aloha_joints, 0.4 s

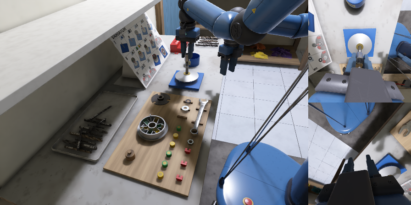R joints -24 -12 113 0 -101 -127, 335 -103 92, 0 0 -100, 49 87 0, 39. L joints -33 29 71 0 -100 -56, 519 -72 146, 0 0 -100, -100 -1 0, 23. Torso joints 710. Base. Camera 164 693 544, 47 -62 -62, -84 -54 -9
[-0.581, 0.498, 1.240, -0.001, -1.740, -0.980, 0.25, -0.418, -0.212, 1.973, -0.001, -1.760, -2.213, 0.42, 0.710, 0.000, 0.000, 0.000]

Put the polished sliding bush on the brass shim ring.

[-0.581, 0.498, 1.165, -0.002, -1.664, -0.979, 0.19, -0.418, -0.213, 1.973, -0.001, -1.759, -2.213, 0.42, 0.710, 0.000, 0.000, 0.000]
